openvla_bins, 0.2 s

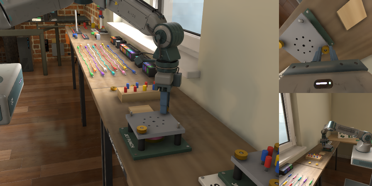R 79 45 872, -1 94 35, 27 -34 90, 25. Base. Camera 428, 2 -94 -35

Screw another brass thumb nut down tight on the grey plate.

128 128 129 128 129 128 1 128 128 128
